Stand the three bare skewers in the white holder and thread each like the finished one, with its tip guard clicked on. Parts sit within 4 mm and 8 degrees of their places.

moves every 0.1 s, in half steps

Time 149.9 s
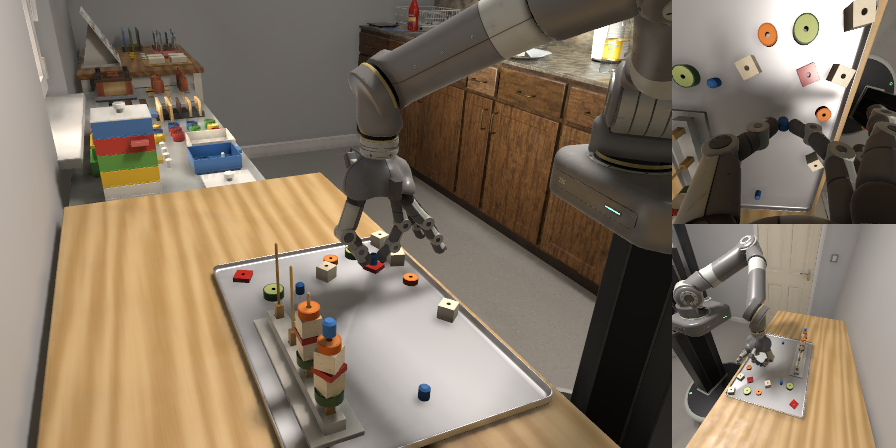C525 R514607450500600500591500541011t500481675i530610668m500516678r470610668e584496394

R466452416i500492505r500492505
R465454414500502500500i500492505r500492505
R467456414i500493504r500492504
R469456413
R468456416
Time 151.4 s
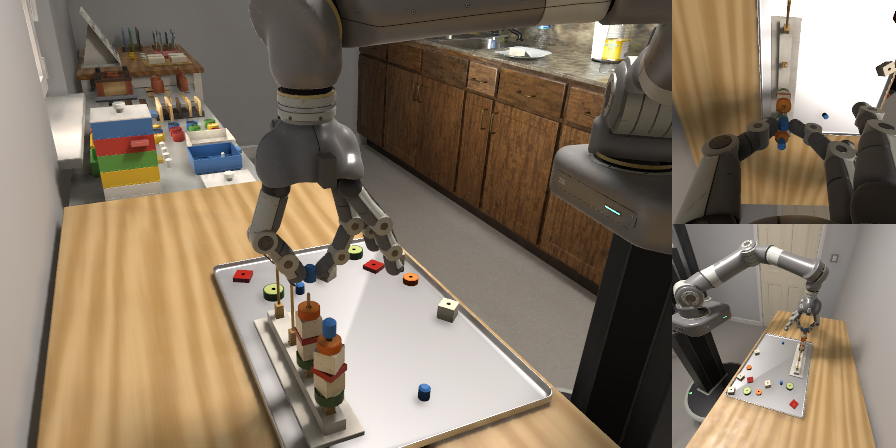C525 R491578389500600501593499538011t500481675i530598676m500516678r470595676e589501388

R501500502i500506496m500496499r500509496
R501500502498500501500i500509495r500511495
Ri500509495r500509495
R499506504t500505498i500506496m500491496r500506496
R498518507t500509497i500501500m500485494r500500499
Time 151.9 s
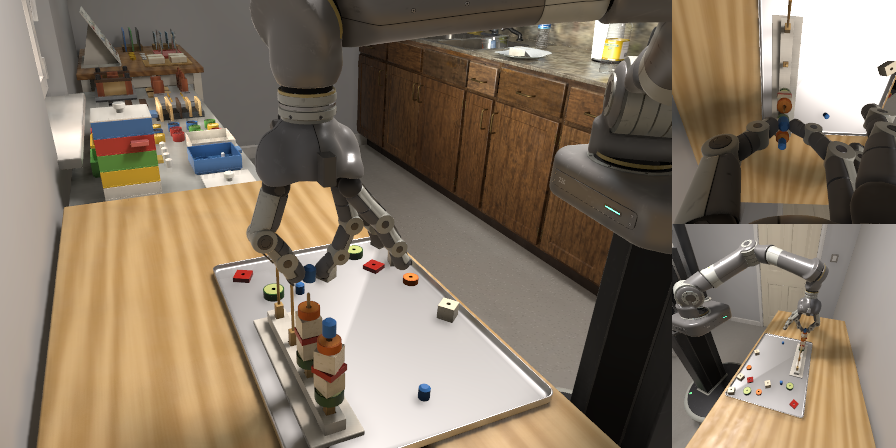C525 R491579390500600500593500538012t500481675i530607670m500516678r470607670e589501388

R496522507t500511496i500494503m500483493r500495503
R498518507i500492505r500492504
R499516504i500492504r500493504
R500514500i500493503r500493504
R500514500i500495502
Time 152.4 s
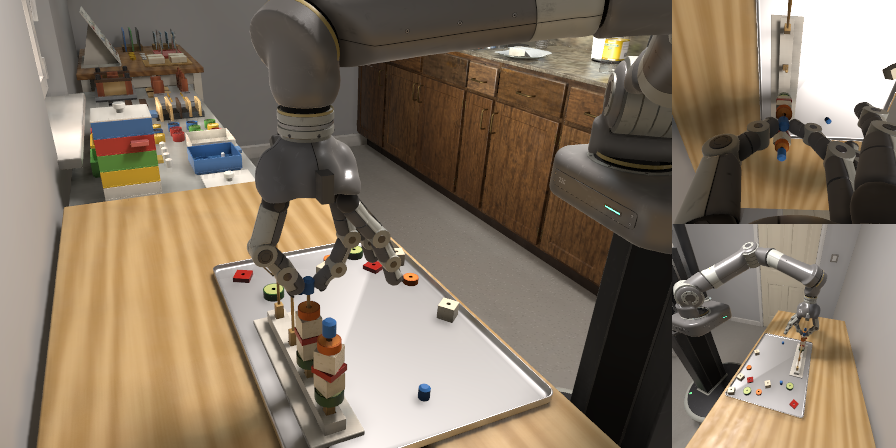C525 R491584391500600500593500538010t500482675i530598674m500515678r470599674e589503387

R500514500
R500514500
R500514500e500514494
R501512502i500499501r500498500
hold
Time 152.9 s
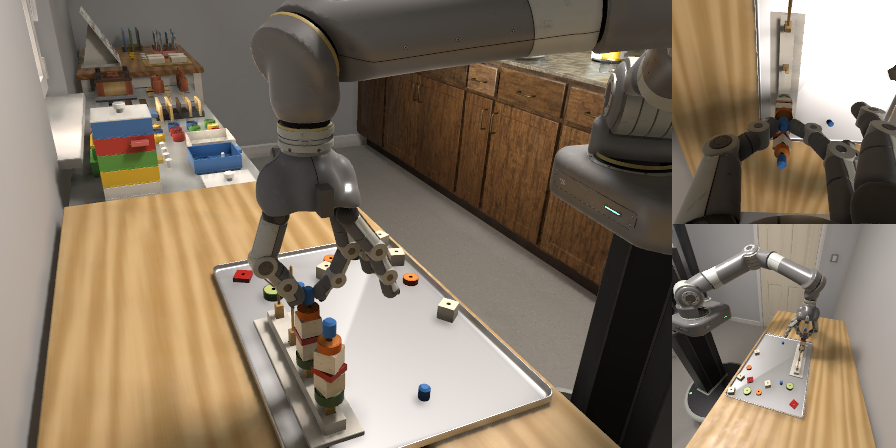C525 R491587391500600500593500538010t500482675i530596676m500515678r470595676e588506386

Rt500512495m500480491
Rt500515494m500477489
Rt500517493m500473488r500501500
Rt500509497m500486495
R500500500t500499500m500500501r500499500
Rt500498500m500502500r500499500
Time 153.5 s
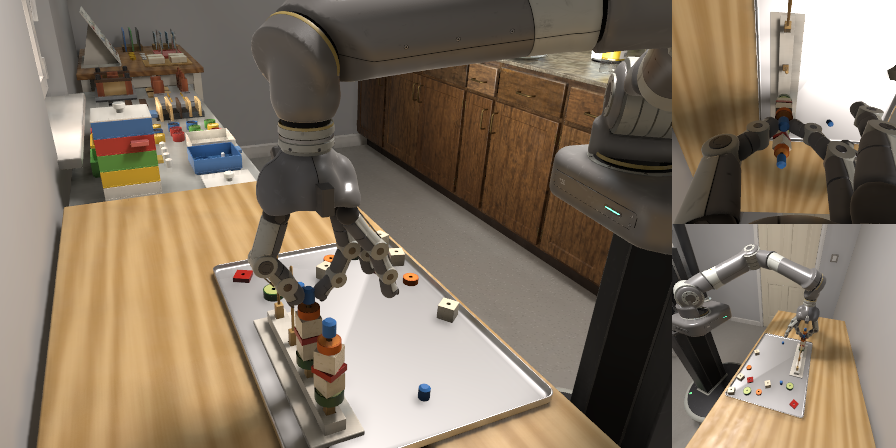C525 R491587391500600500593500538012t500481675i530595676m500516678r470594676e588505386

Rt500497500m500503500
Rt500497500m500503500
Rt500497500i500502499m500504500r500502499
Ri500510495r500510495
Rt500498500i500517491m500503500r500519490
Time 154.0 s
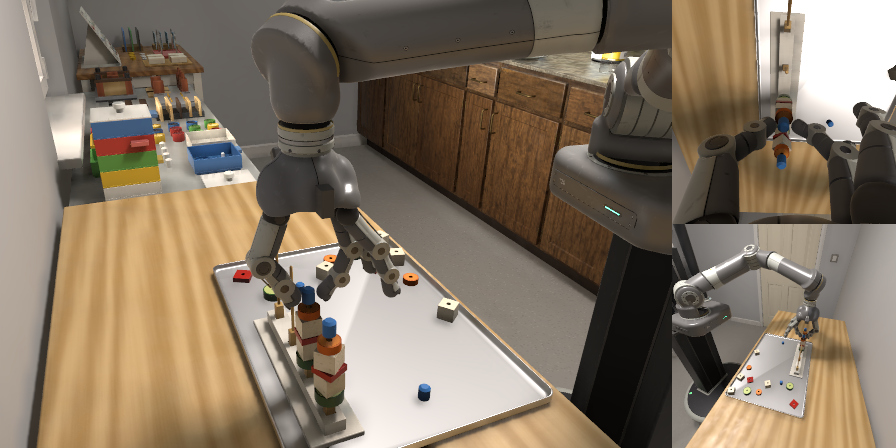C525 R491587391500600500593500538020t500477676i530601673m500521678r470600673e588506386

R502484506t500492500i500518489m500508500r500518490
R503458516500502500500t500489500i500515490m500511500r500518489
R509450543500506500500i500512491r500512491
R515466577500510500500t500494500i500509493r500509493
R517482597500512500500r500505496
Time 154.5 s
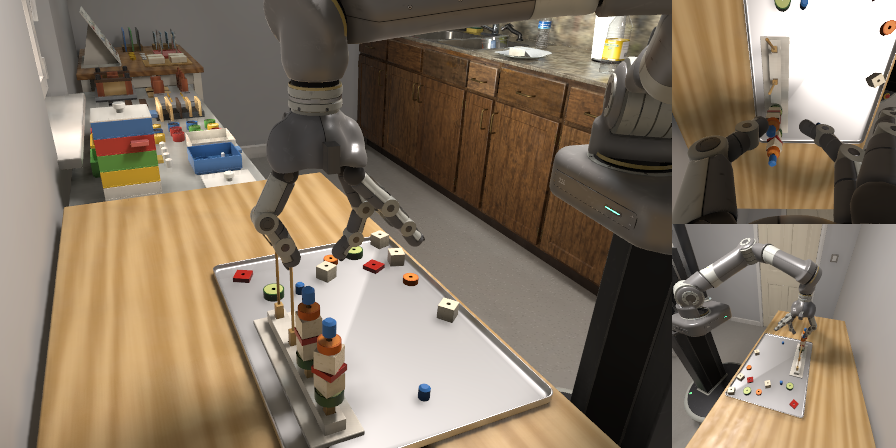C525 R493579404499600500595501533042t500466676i530622659m500532678r470623658e590499389

R519486603499512498500i500503497m500501500
R520490605499512498500r500501499
R520496605502514499500
R520508605502514499500
R518518601502514499500r500502498
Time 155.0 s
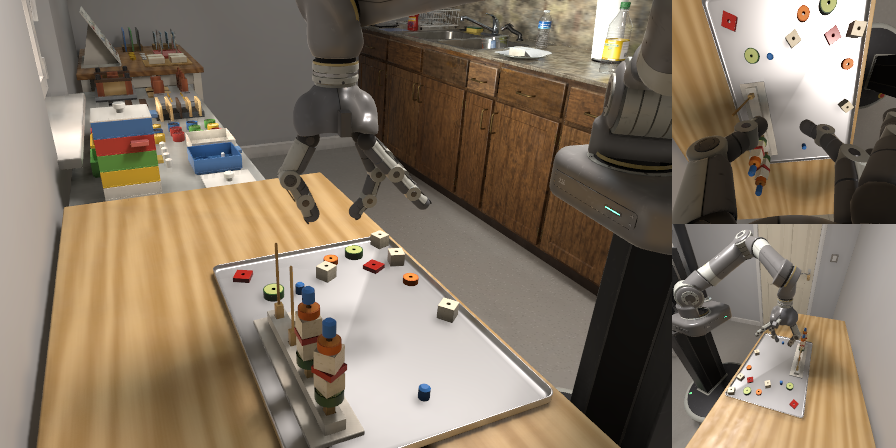C525 R499578433500600499598500520043t500465676i530624657m500532678r470623659e588492394

R518530599502512499500
R517542595502512499500e463512509
R517554589502512499500e457520509
R515562583500510500500e454522512
R515566581500510500500
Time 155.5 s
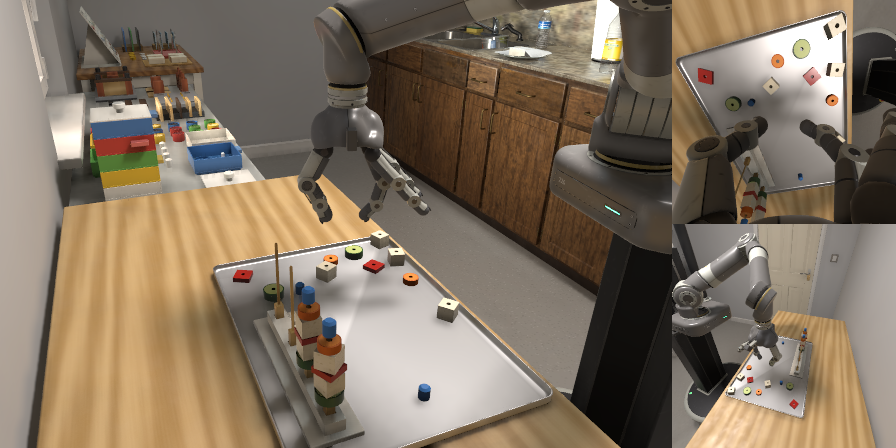C525 R503592458500600499600500510043t500465676i530624657m500532678r470623659e578494398

R515568581502510499500
R515566581502510501500
R516566579501510502500
R513560571500510500500
R512550559502508499500
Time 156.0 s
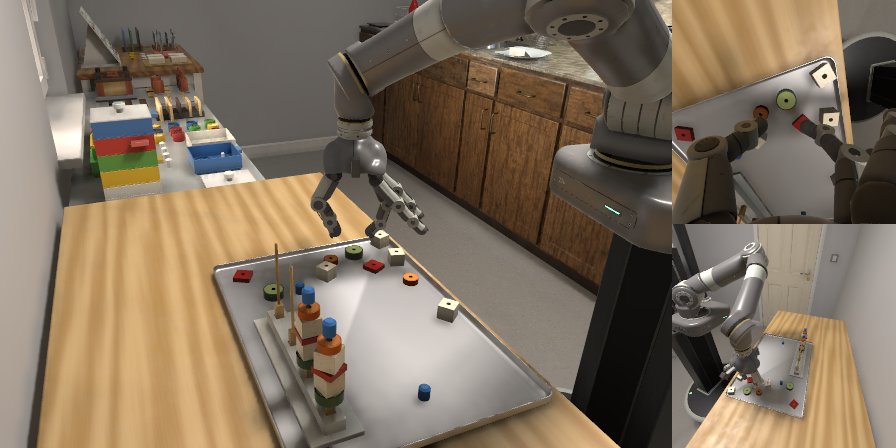C525 R507611480500600499600500500043t500465676i530624657m500532678r470623659e562502406

R507532537502506501500
R505512515
hold
hold
hold
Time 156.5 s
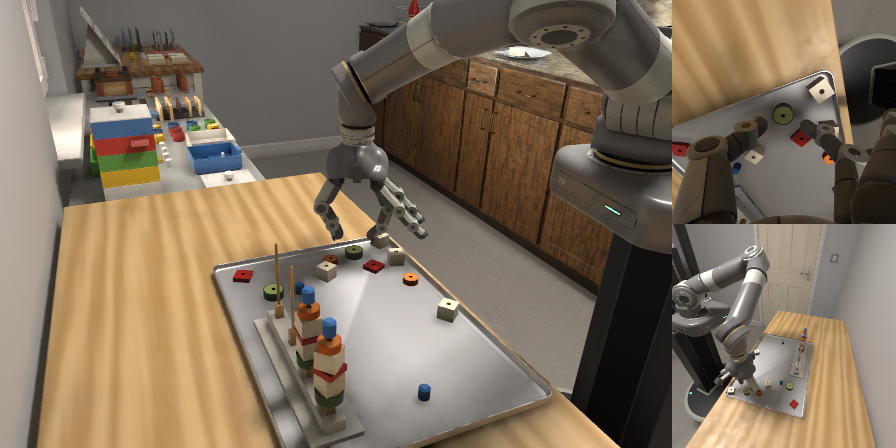C525 R508613483500600500600500498043t500465676i530624657m500532678r470623659e558505408

R500518500
R500536500
R498534499
R499524498t500504500m500496500r500502498
R502518499t500505500m500495500
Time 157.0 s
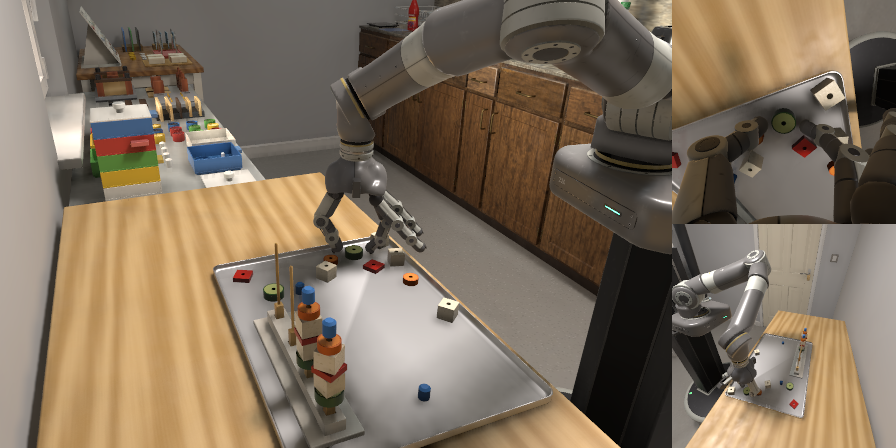C525 R508621483500600500600500498040t500467676i530624657m500530678r470622659e556509408

R500516500m500495500
Rt500504500m500495500
R500502500t500504500m500495500
Rt500504500m500495500
Rt500499500m500499500
R500498500t500502500i500497502m500496499r500501499
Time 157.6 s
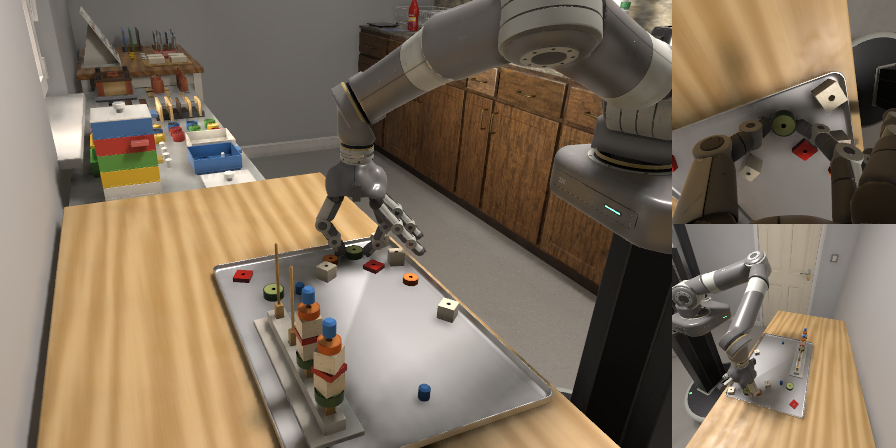C525 R508622483500600500600500498031t500471676i530624657m500525678r470622660e555510408

R499476498i500493506r500499501
R498450492500498500500t500503499i500493506m500496499r500497502
R492438467500494500500t500503499i500494505m500496499r500497502
R484440440500492500500i500493505r500498502
R478448423499490498500i500494504r500494504
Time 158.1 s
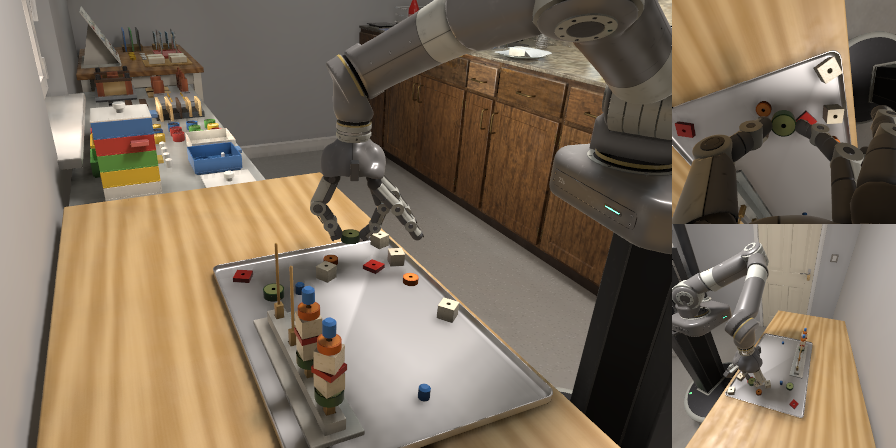C525 R505608474499600500600501503030t500472676i530614665m500525678r470618663e563503404

R477456417499488498500
R474458416500486500500e543492470
R476458413500486500500i500498501r500497502
R476460415500488500500
R475460418498488501500
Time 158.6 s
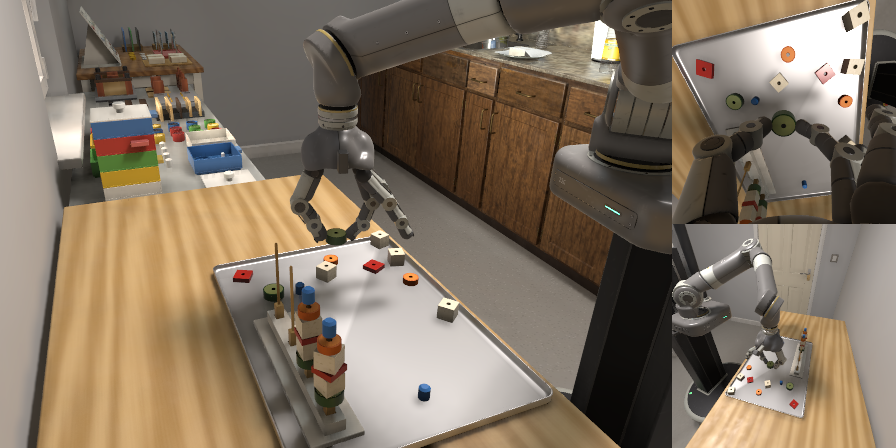C525 R498596450500600500599500515030t500472676i530610668m500525678r470611668e576499396

R475460418498488499500
R476460415499488498500
R476460415500486500500
R476458415498486501500
R474458416498488501500
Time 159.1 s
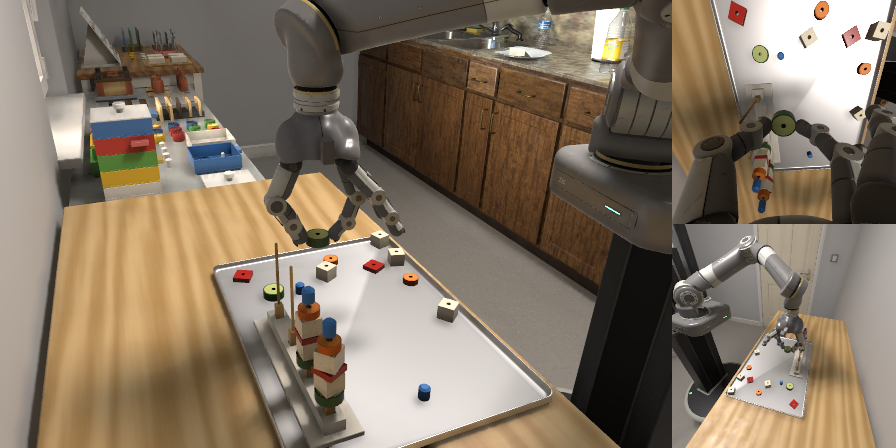C525 R491584426500600500596500527030t500472676i530610668m500525678r470610668e582497394

R475460418500488500500
R476460415498488501500
R477464419498488501500
R483484438498490501500
R488506460498494501500
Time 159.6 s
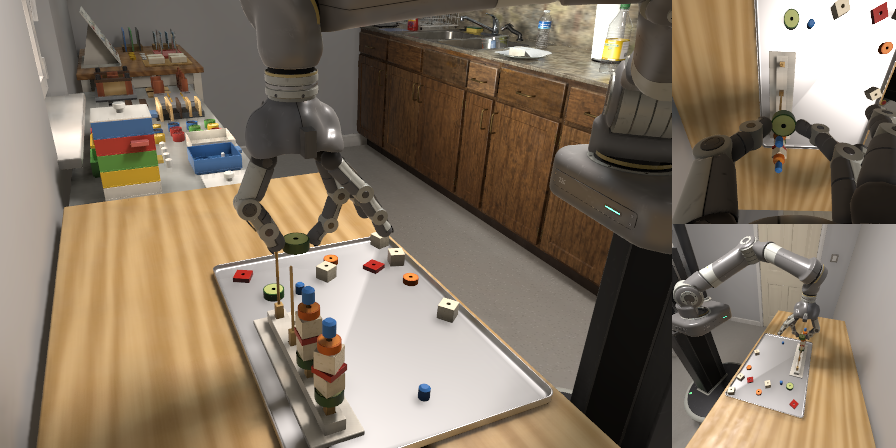C525 R486577405500600500593500537030t500472676i530610668m500525678r470610668e583497393

R494510481
R499504496500498500500
hold
R500500500498500501500
R500500500
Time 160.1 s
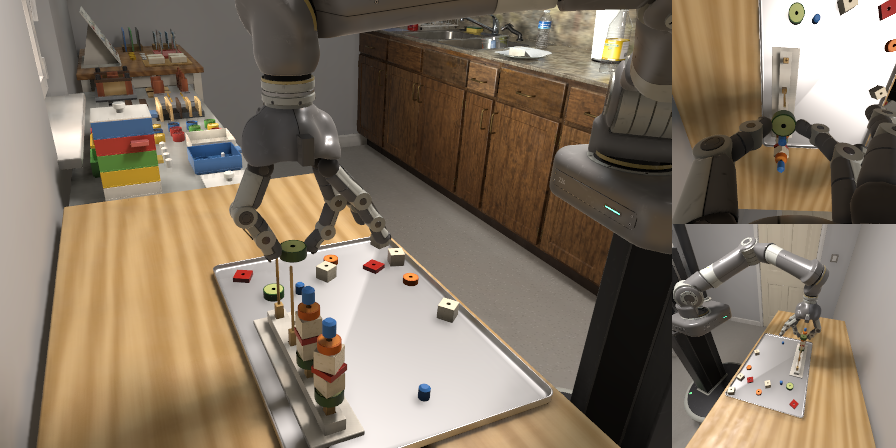C525 R485578404500600500592500538030t500472676i530610668m500525678r470610668e583498393

hold
R499502502
R495514512
R492526521
R493528517
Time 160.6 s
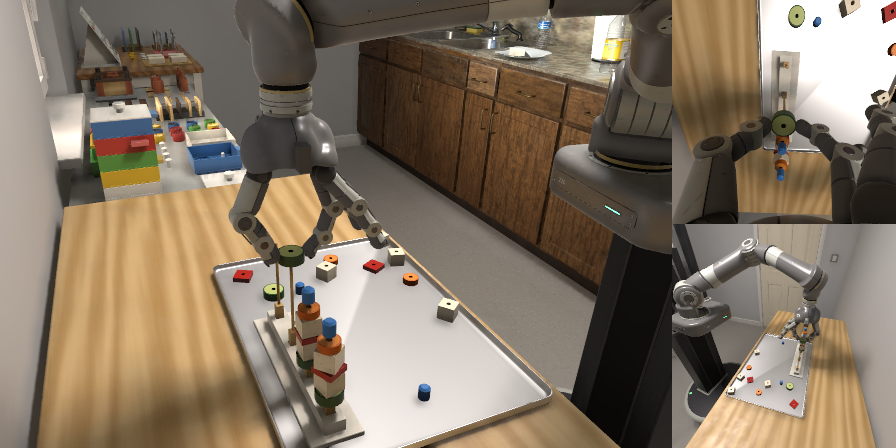C525 R484582407500600499592500538030t500472676i530610668m500525678r470610668e581499393

R499526509
R502536501
R500550500
R498566499e492542481
R500576500e492546481
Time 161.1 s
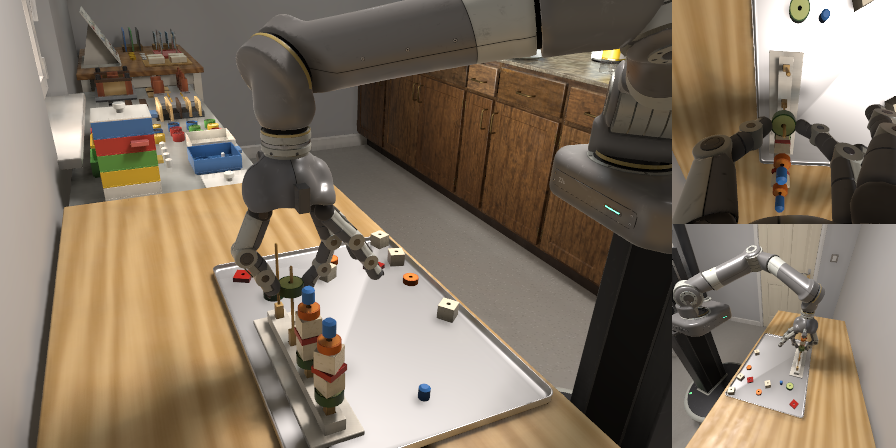C525 R484596407500600500592500538030t500472676i530610668m500525678r470610668e579506390

R502576499
R501568502
R501550502t500501500m500499500
R500528500t500499500m500501500
R500510500t500498500m500502500
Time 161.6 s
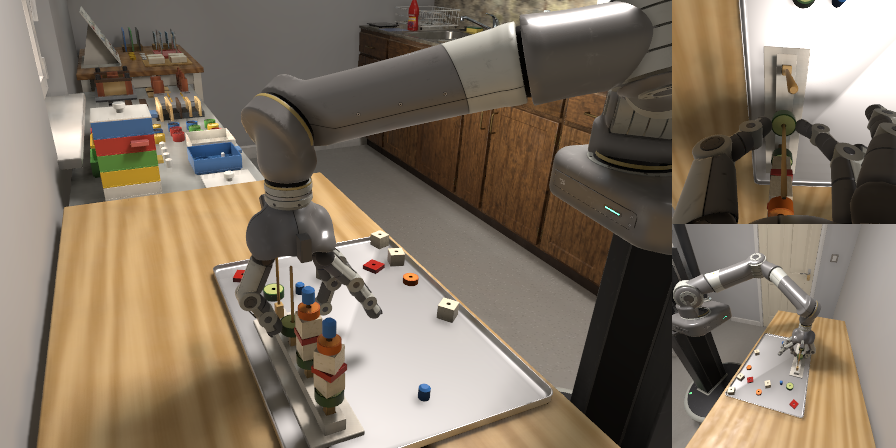C525 R484610407500600500592500538032t500471676i530610668m500526678r470610668e577514388

Rt500496500m500503500
Rt500495500m500504500
Rt500497500i500504497m500504500r500504497
Rt500498500i500509494m500503500r500509494
R500480500i500509493r500511492
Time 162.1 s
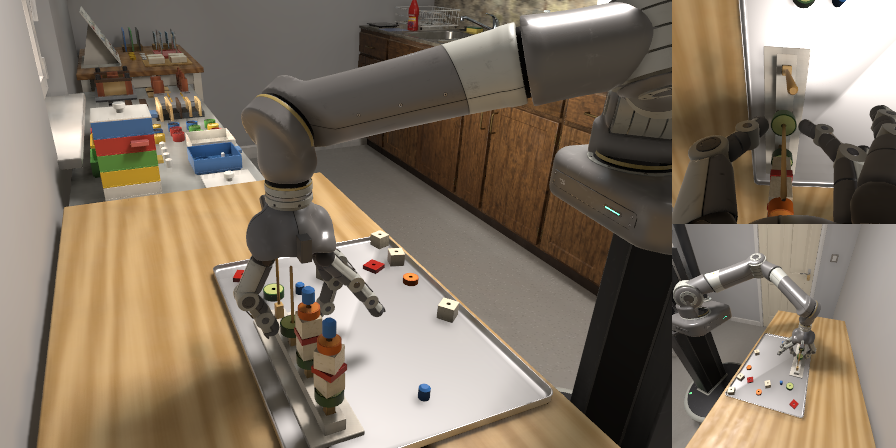C525 R484609407500600500592500538041t500467676i530616664m500531678r470617663e577514388

R500452500i500508494r500508493
R501424502i500507495r500505495
R501406502
R503402516502496499500i500502498r500503498
R508410539502490499500t500501500m500499500
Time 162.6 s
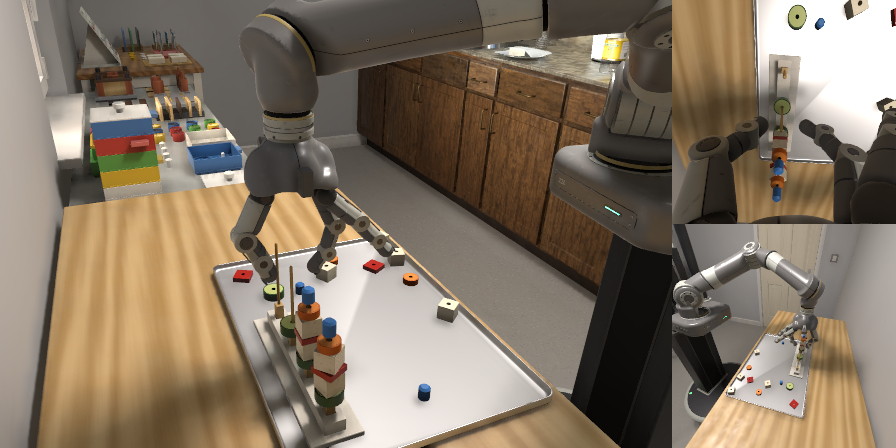C525 R484586410499600500592500540041t500466676i530624658m500531678r470625657e580502391

R512432565499482498500t500502499m500497499
R517460589499476498500t500503499i500496504m500495498r500496503e498450534
R518486599500474500500t500501500i500501500m500498500r500499500
R520506599500474500500t500502500i500496503m500497500r500498502
R518530593502476499500t500502500r500494505
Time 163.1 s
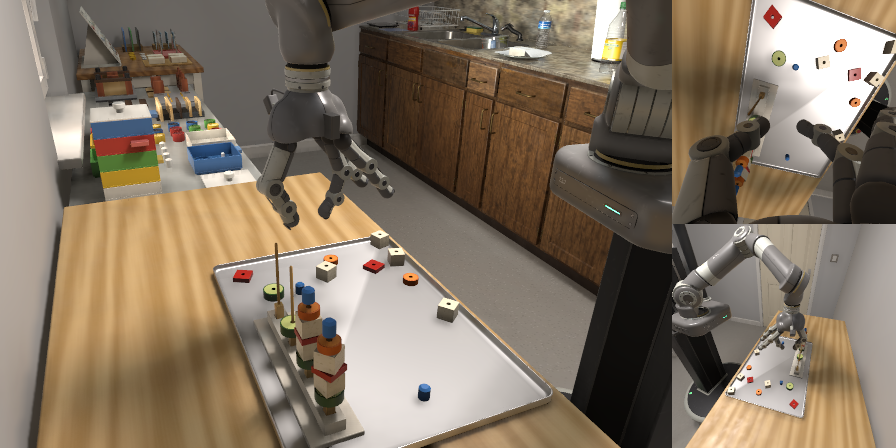C525 R489580435499600499580501560035t500469675i530620661m500527677r470623658e580489401

R515554583502480499500t500501500i500502498m500499500r500501499
R513572571502482499500t500502500i500504497m500497500r500498502
R514578565502484499500t500500501m500502501r500505496
R513580563500484500500i500505496
R511582564500484500500i500504496
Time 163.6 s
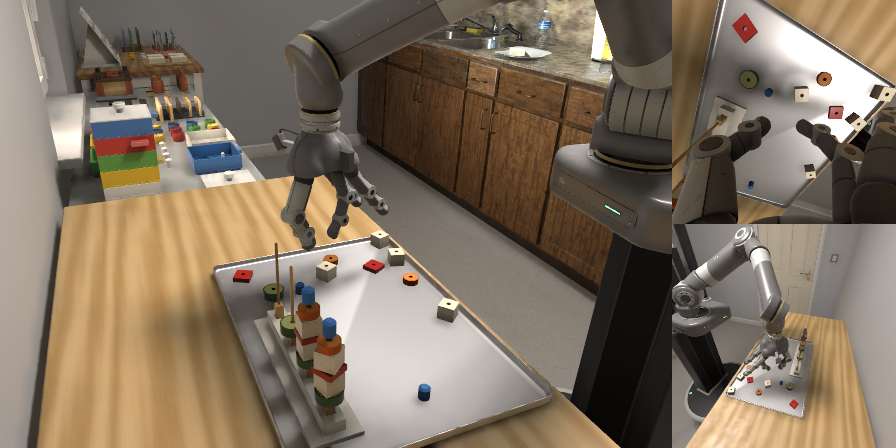C525 R493601454500600499568500574034t500470676i530622660m500527678r470624658e571490407

R511572557502486499500m500501500
R510556545502488501500i500504497
R506534525501494502500i500503497
R503514510i500503497
hold
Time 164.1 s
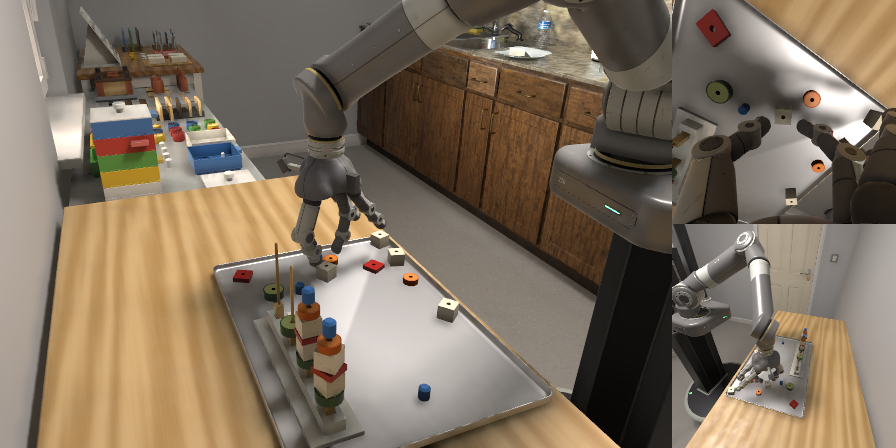C525 R495612463500600500562500578035t500469676i530624657m500528678r470624657e563494412

hold
R500502500
R500518500
R500532500e489524493
R498532501
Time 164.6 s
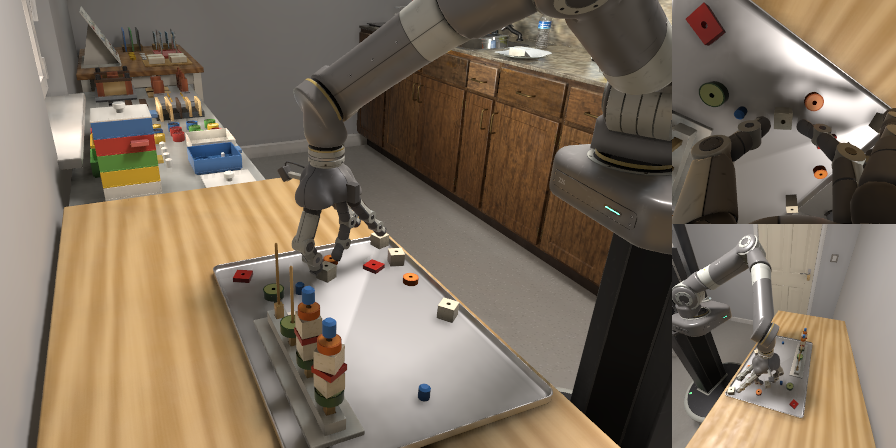C525 R495617463500600500562500578035t500469676i530624657m500528678r470624657e562496411

R498524501500502500500t500505500m500496500
R500518500t500506500m500495500
R500514500t500506500m500495500
R500508500t500506500m500495500
Rt500506500m500495500
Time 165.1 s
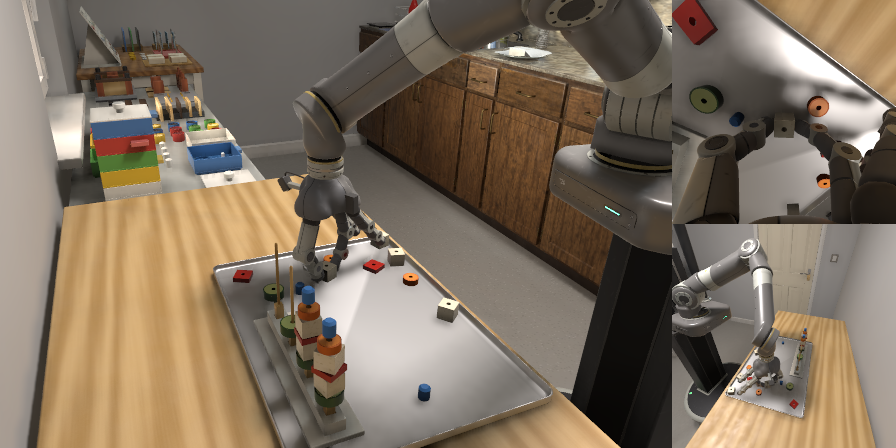C525 R494621463500600500563500578023t500476677i530624657m500523679r470624657e560500410

Rt500503499i500499501m500496499
Rt500503498i500494505m500494497r500497503
R502496499i500493506r500494505
R501472498i500492506m500495498r500493506
R498442494i500492506m500496499r500495504
R495422478500506500500i500492505r500495504
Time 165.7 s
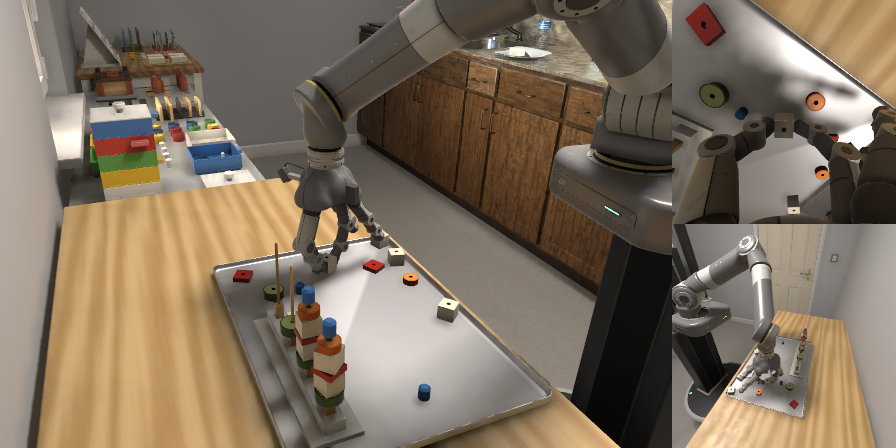C525 R494614462500600500563500578022t500476676i530615664m500522678r470618663e563496410

R494414460500512500500i500493504r500497502
R492412446500512500500i500496503r500497502
R491416442500514500500
R488420439499516498500i500499501r500496502
R488422435499516498500
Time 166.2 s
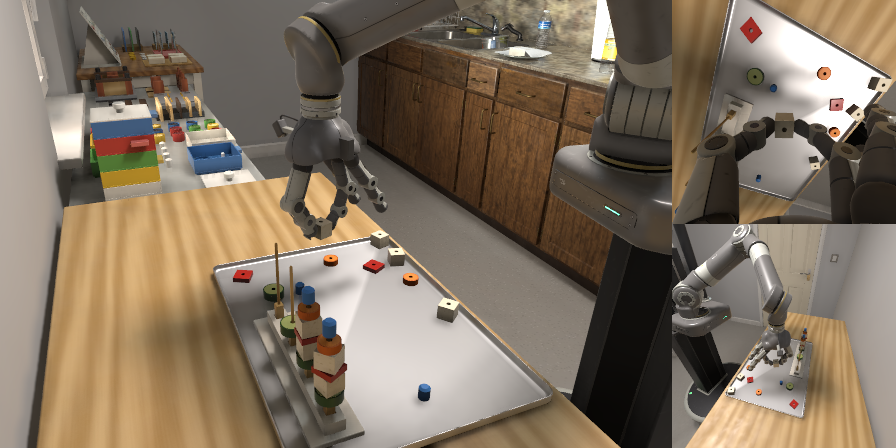C525 R492591448500600500573500569022t500477675i530609669m500522678r470612667e575488406

R486428427500518500500r500496503
R486440421500520500500e525508473
R483456411499522498500
R483472403499522498500
R482488401500524500500r500500499
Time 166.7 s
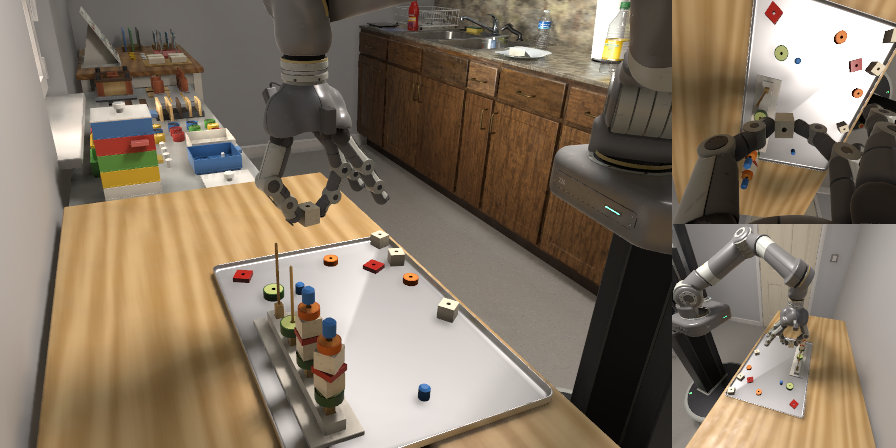C525 R488576425500600501585500553022t500477675i530608669m500522678r470609669e582490399

R485502402498524501500
R487510418498520501500r500499500
R488512441498514501500
R493506469498508501500
R500502492
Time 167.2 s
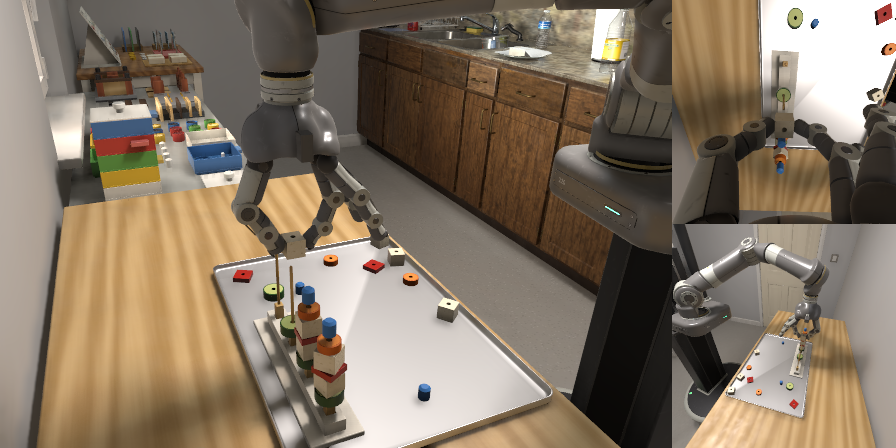C525 R485577405500600501593500538022t500477675i530608669m500522678r470608669e582498393

hold
hold
R494514508
R492528515
R493530512
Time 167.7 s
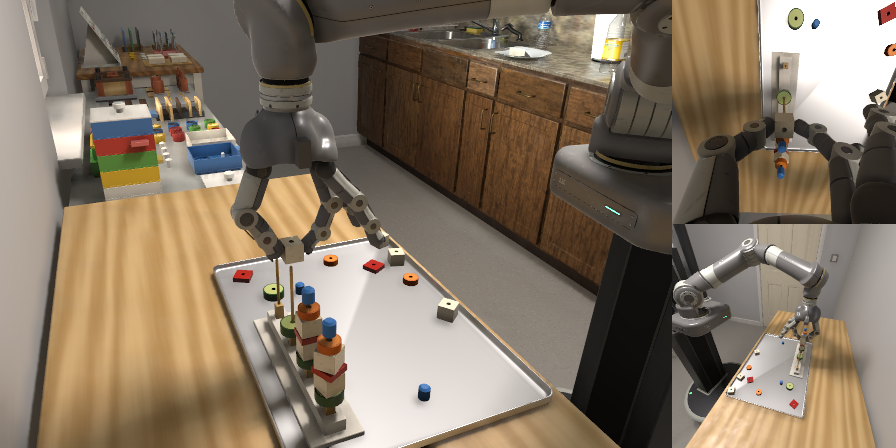C525 R484580407500600500593500538022t500477675i530608669m500522678r470607669e581500393

R497526505
R501530502
R502540499
R500556500
R500568500
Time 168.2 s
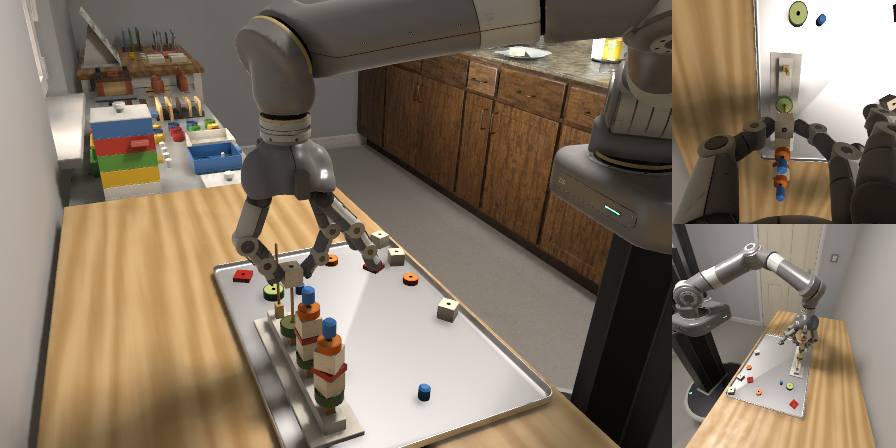C525 R484591407500600500593500538022t500477675i530608669m500522678r470607669e579505391

R500570500e491540484
R500562500t500502500e493538485
R500542500t500501500m500499500e496522493
R501522502t500499500m500501500e497512497
R501508502t500498500m500502500
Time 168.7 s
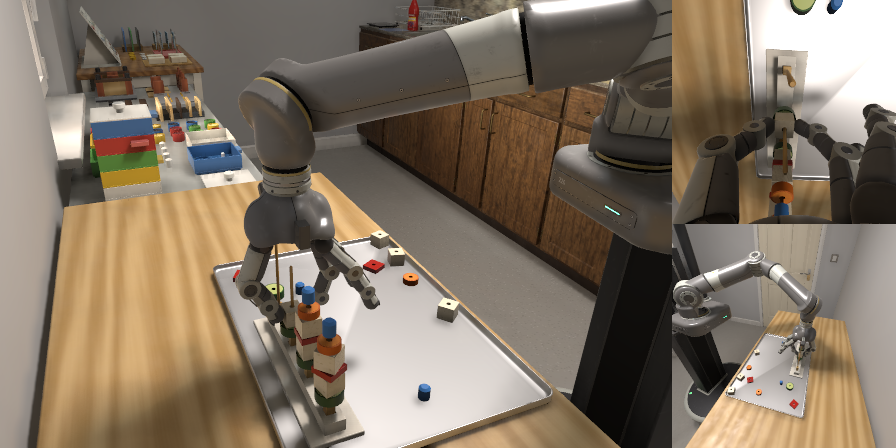C525 R484606408500600500593500538023t500476676i530608669m500523678r470607669e577512388

Rt500496500m500503500
Rm500503500
R500500500t500497500i500504498r500504498
R500494500t500496500i500510493m500503500r500510493
R500470500t500496500i500512491m500504500r500512491
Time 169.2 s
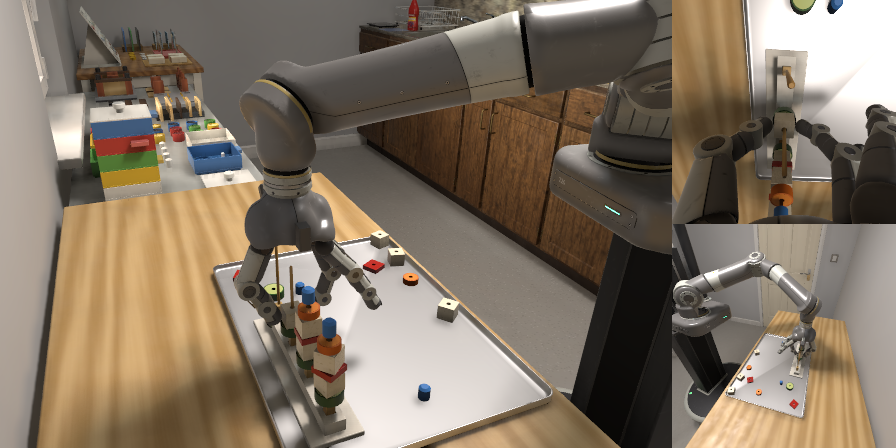C525 R484605407500600500593500538031t500472676i530612667m500526678r470612667e578512388

R500438500500498500500i500510492r500511492
R500414506500496500500i500507494r500508494
R494406514499492498500i500504496
R481418539499478498500i500503498r500501499
R466438567500464500500r500502498
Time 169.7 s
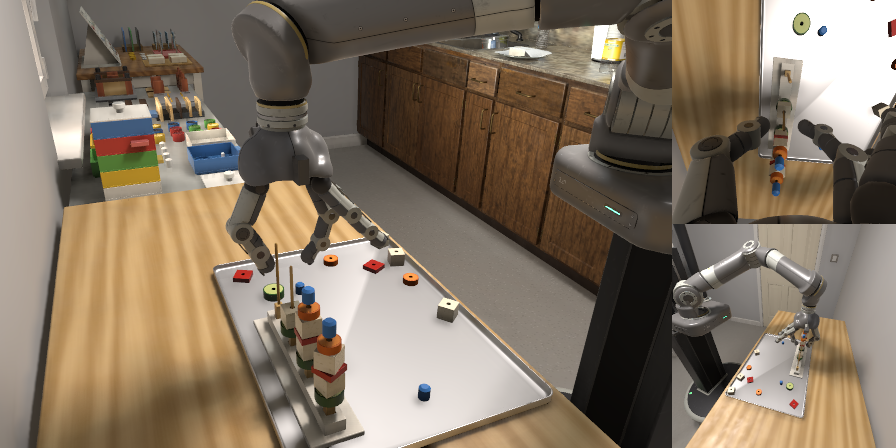C525 R482584411500600500589500546037t500469676i530624657m500530678r470622659e578500395

R459462584500454500500
R454482589500450500500
R454506589500450500500r500503497e444492557
R456526587500450500500e443504553
R461550579500456500500e445514546
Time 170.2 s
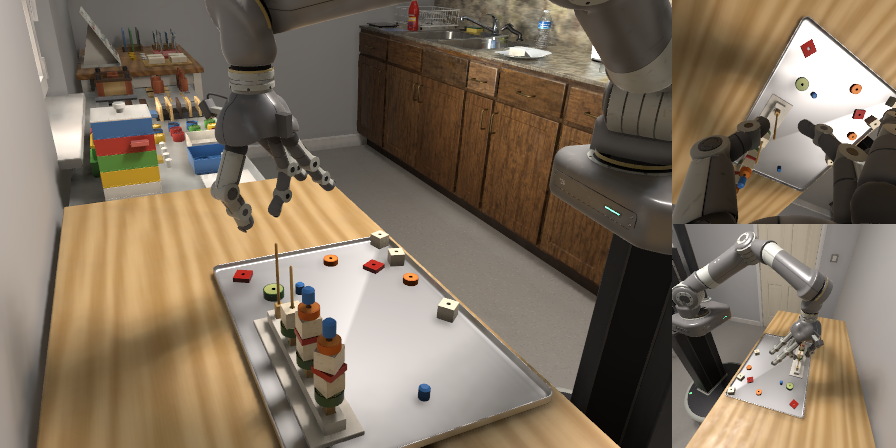C525 R469581436501600500558500582038t500469676i530625657m500530678r470622659e563494411

R467568571498462501500e449522539
R469578562499466502500
R470582557501468502500
R471582557501468502500
R473580556501468502500
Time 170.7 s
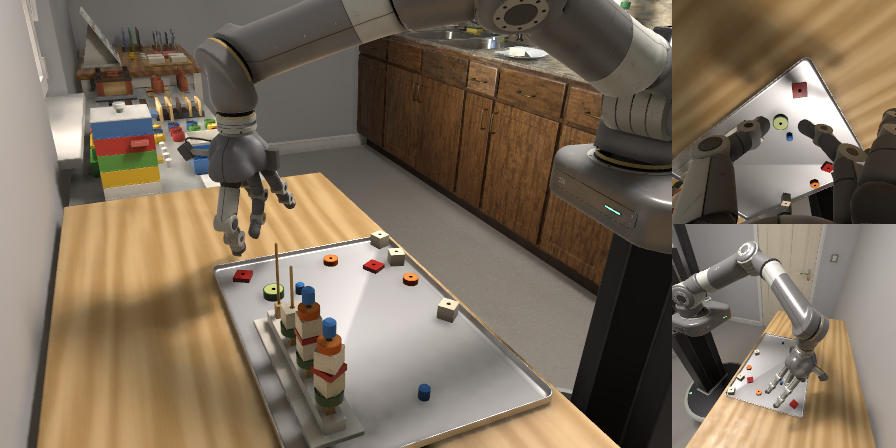C525 R460602454501600499526500597038t500469676i530624657m500530678r470622659e548503423

R479568548499474502500
R483552534499480502500
R491528517501490502500
hold
hold
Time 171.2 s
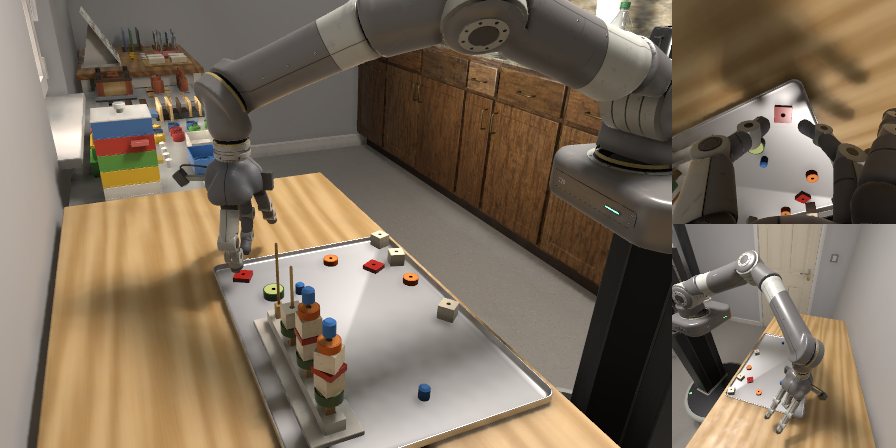C525 R457614462500600499510501599038t500469676i530624657m500530678r470622659e542509429

R502500499
R500504500
R500520500
R502534499
R500534500
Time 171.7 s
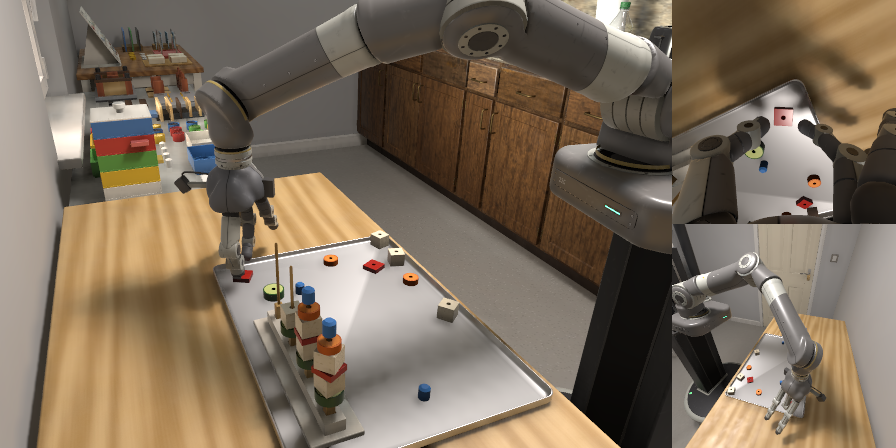C525 R457618462500600499511501599038t500469676i530624657m500530678r470622659e541511429

R500524500t500504500m500496500r500502498
R500518500t500505500m500495500
R500516500t500505500m500495500
Rt500505500m500495500r500503497
Rt500505500m500495500
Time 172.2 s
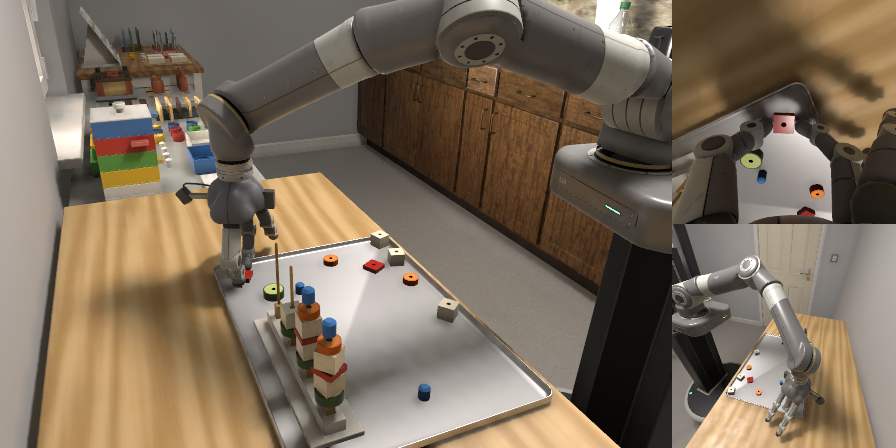C525 R457622462500600499511501599028t500473676i530624657m500525678r470621660e540513429

Rt500505500m500495500
R502508501t500501500m500499500
Rt500502499i500498501m500498499r500502498
R502506501i500497502r500501499
R502502501t500503499i500495504m500497499
R501500502i500496504r500501499
R500498500
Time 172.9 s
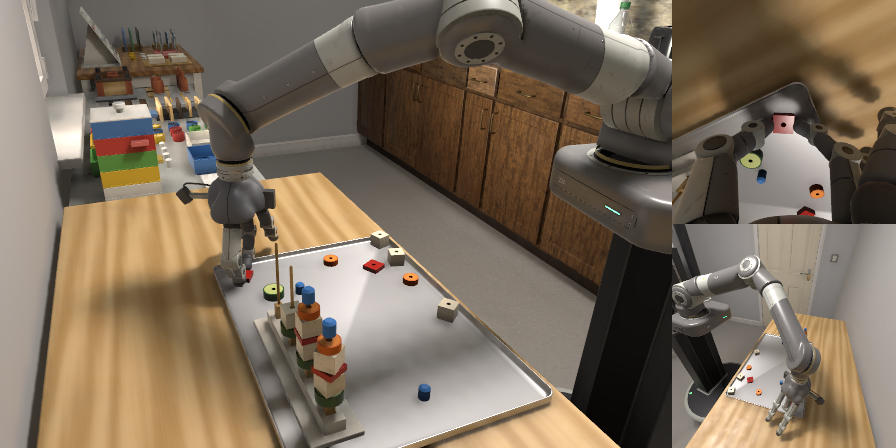C525 R457622462500600499511501599025t500474676i530620661m500523678r470618662e541513429

R500494500
R502486499i500501499
R501462498
R503438491500504500500
R513420473500514500500i500499501e530462476
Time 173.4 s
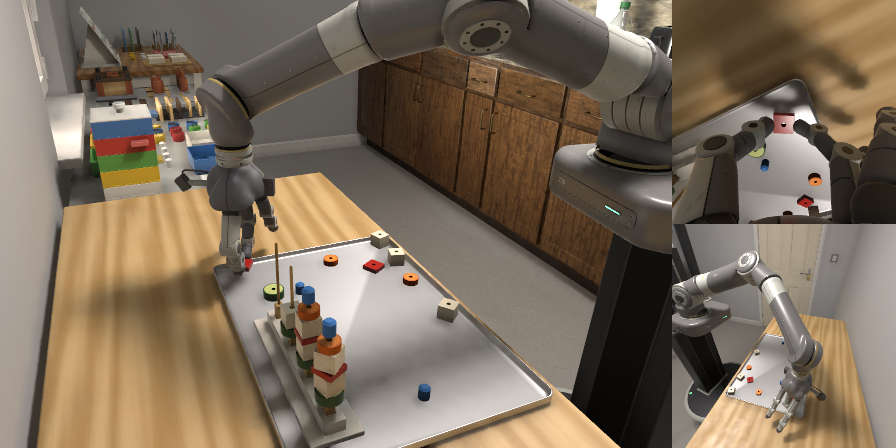C525 R457614461500600499512501599025t500475676i530620661m500523678r470617664e543508428

R522414456500524500500e543458462
R527414446500530500500e546458459
R530414443499532498500i500501499
R531418438501534498500
R532424434501536498500
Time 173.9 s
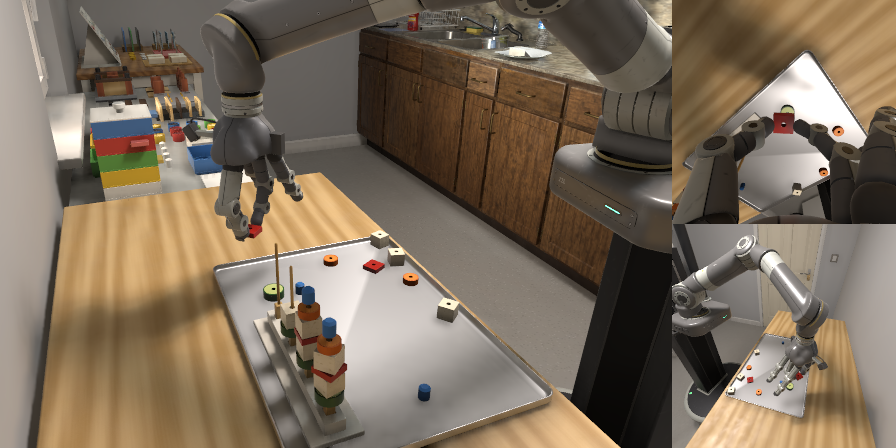C525 R465590446499600499540501592025t500475676i530618663m500523678r470617664e556496417

R536434426499538498500
R540444421499542498500
R543458414499546498500
R545474407499550498500
R547492406499550498500e556520439
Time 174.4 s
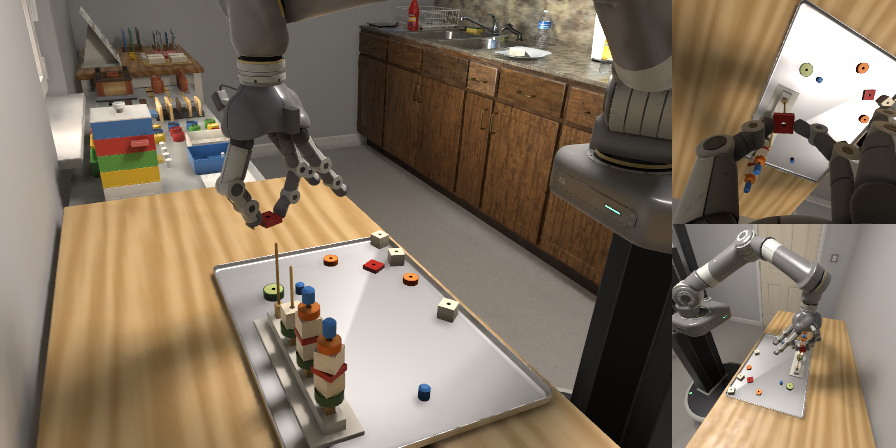C525 R476576423499600499574501567025t500475676i530618663m500523678r470617664e572492404

R545504409500548500500
R539510421499542498500
R528510441499532498500
R515506473500516500500
R506504492
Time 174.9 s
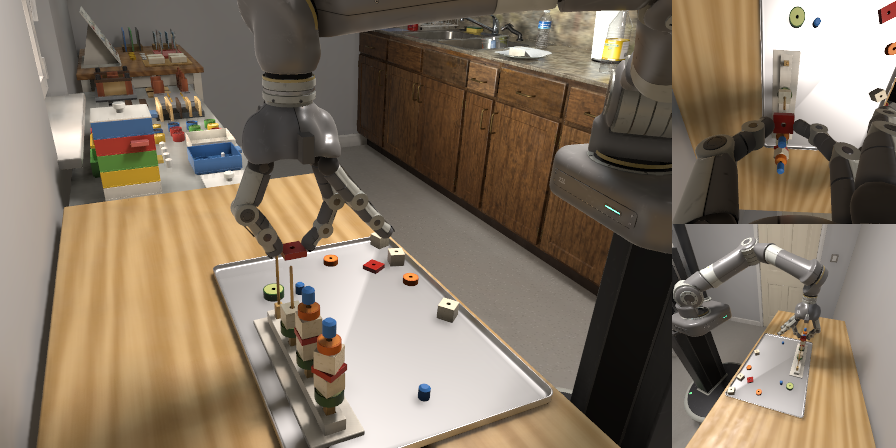C525 R485578405499600500593501538025t500475676i530618663m500523678r470617664e583499392

R500500500499500498500
hold
hold
R497514509
R493528519
